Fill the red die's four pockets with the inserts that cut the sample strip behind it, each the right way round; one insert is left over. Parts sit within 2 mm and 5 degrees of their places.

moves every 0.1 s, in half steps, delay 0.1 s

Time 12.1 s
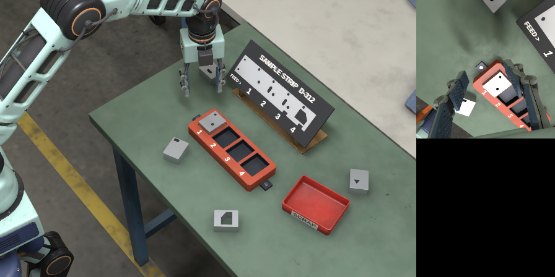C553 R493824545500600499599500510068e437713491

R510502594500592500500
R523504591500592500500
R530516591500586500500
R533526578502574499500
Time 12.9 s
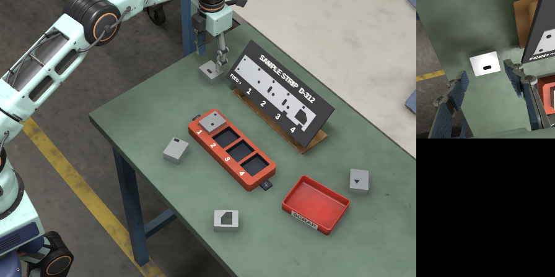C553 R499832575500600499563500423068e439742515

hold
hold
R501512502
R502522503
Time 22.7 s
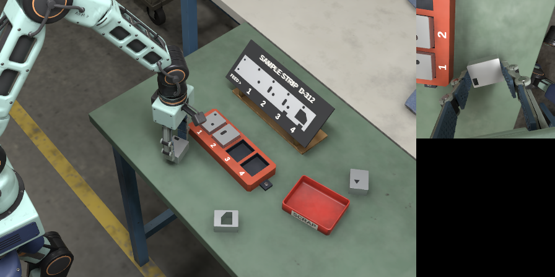C553 R477837509500600500457500410055e423701489

R524442499500432500500
R527456499500418500500
R532468498502416499500
R536474497503414500500
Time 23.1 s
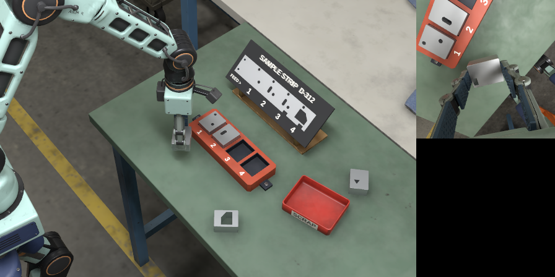C553 R482827509499600500502500400055e423699485

R538480496501414502500
R539484498500414500500
R542488498502412499500
R542492498502414499500
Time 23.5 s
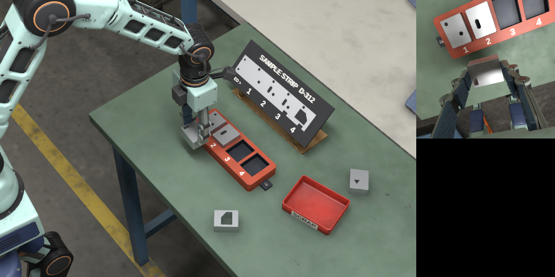C553 R491823509499600500569500428055e430701478

R543496497502414499500
R543496497502412499500
R543498497502414499500
R543502497500414497500
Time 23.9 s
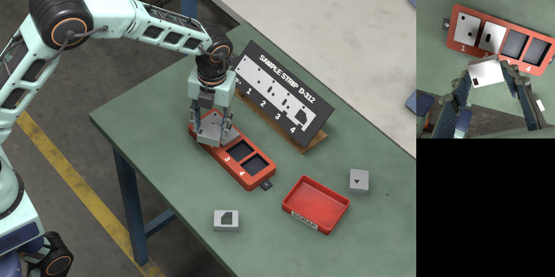C553 R499822508499600499597501478055e436704475

R543504497500412497500
R542508498502416499500
R545520495502428499500
R548532496502444499500
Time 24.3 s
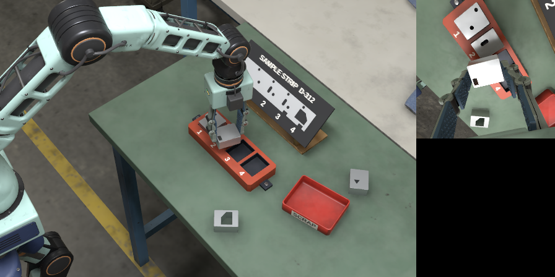C553 R509824508500600499591501541055e444710471

R533534497502470499500
R514530499
R503514500
hold
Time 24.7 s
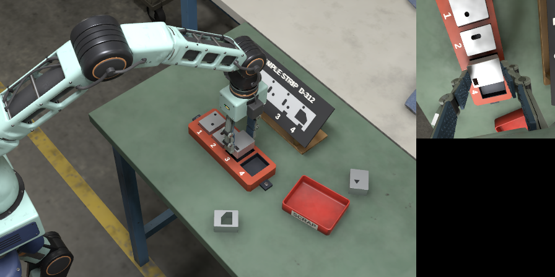C553 R516832507500600499577500564055e451718470

hold
hold
R497502500497500500500
R497506500
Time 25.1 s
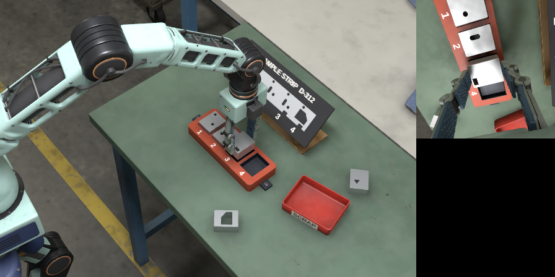C553 R516833507500600498577501564055e451718470

R497508500
R499508498
R500510500
R500516500
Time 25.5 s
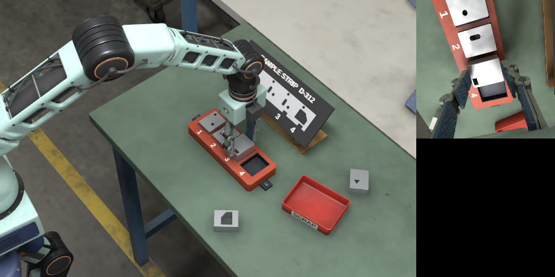C553 R516835507501600498577501564055e451719471

R500514500500500500500
R500508500
R497502500
hold
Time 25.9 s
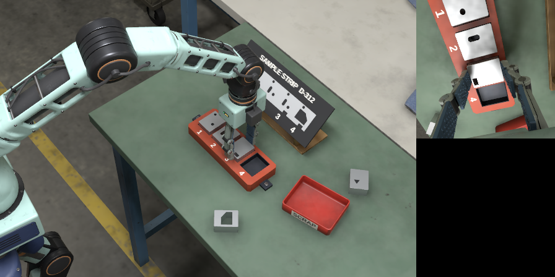C553 R516838507501600498577501563055e453721471

hold
R500502500500500500513
hold
hold
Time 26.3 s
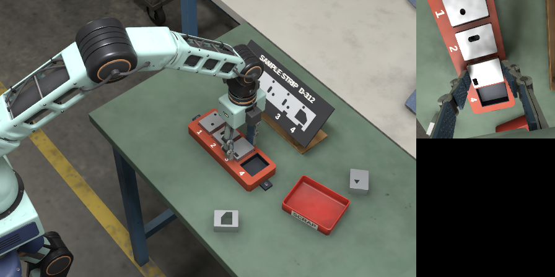C553 R516838507501600498577501563063e453721471

hold
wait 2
R498484497500500500514
R497464490500502500500
R493448465500512500500
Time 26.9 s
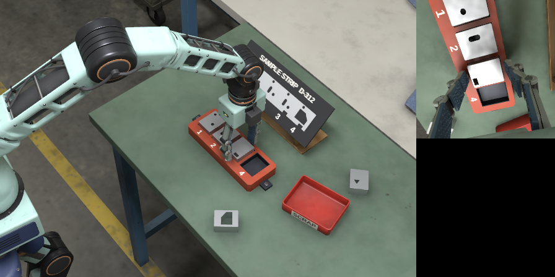C553 R516836507501600498577500563072e451718470

R488442436500524500500
R481454408501540502500
R477474386501552502500
R475492380501556502500
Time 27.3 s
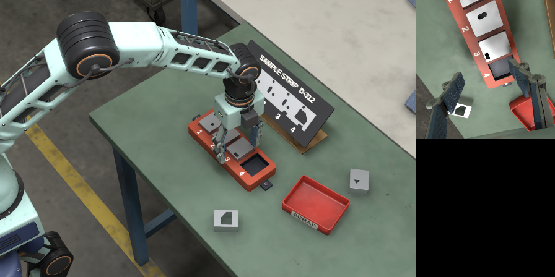C553 R514826494501600499588500548082e445710464

R475502380501556502500
R476514389501550502500
R480526404500542500500
R489532437498524501500
